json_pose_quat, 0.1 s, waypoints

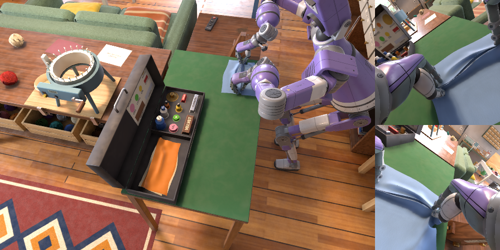R 451 -91 34, 1 4 -100, 100 -8 1, 0, tips 16 34 124, 21 46 124, 4 43 124, -12 47 121. L 453 84 15, 0 -5 -100, -100 3 -1, 13, tips 15 -24 125, 21 -54 125, 4 -49 125, -13 -47 122. Base. Camera 498 1028 1096, 13 -53 -84, -98 -18 -4
{"right": {"position": [0.451, -0.091, 0.034], "rotation": [0.011, -0.736, -0.677, -0.018], "gripper": 0.000, "thumb": [0.016, 0.034, 0.124], "index": [0.021, 0.046, 0.124], "middle": [0.004, 0.043, 0.124], "ring": [-0.012, 0.047, 0.121]}, "left": {"position": [0.453, 0.084, 0.015], "rotation": [0.017, 0.695, -0.719, 0.020], "gripper": 0.013, "thumb": [0.015, -0.024, 0.125], "index": [0.021, -0.054, 0.125], "middle": [0.004, -0.049, 0.125], "ring": [-0.013, -0.047, 0.122]}, "base": [0.000, 0.000, 0.000]}

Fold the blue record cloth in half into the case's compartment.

{"right": {"position": [0.452, -0.091, 0.034], "rotation": [0.009, -0.733, -0.680, -0.017], "thumb": [0.020, 0.067, 0.108], "index": [0.018, 0.027, 0.113], "middle": [0.005, 0.037, 0.119], "ring": [-0.012, 0.047, 0.122]}, "left": {"position": [0.452, 0.085, 0.012], "rotation": [0.011, 0.692, -0.721, 0.021], "gripper": 0.000, "thumb": [0.019, -0.066, 0.108], "index": [0.019, -0.034, 0.116], "middle": [0.005, -0.040, 0.120]}, "base": [0.000, -0.001, 0.000]}
